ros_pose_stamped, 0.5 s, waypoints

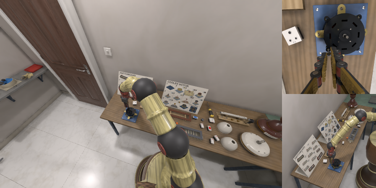R 594 384 104, -1 0 -100, -98 21 0, 8. Base. Camera 56 203 958, 64 4 -77, 7 -100 0
pose: {position: {x: 0.5943, y: 0.3835, z: 0.1044}, orientation: {x: 0.628, y: -0.778, z: -0.001, w: 0.002}}
gripper: {position: 0.0075}
base: {forward: 0.0000, left: 0.0000, turn_left: 0.000}

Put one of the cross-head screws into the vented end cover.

pose: {position: {x: 0.5954, y: 0.3826, z: 0.0956}, orientation: {x: 0.628, y: -0.778, z: -0.001, w: 0.002}}
gripper: {position: 0.0000}
base: {forward: 0.0001, left: -0.0001, turn_left: 0.000}
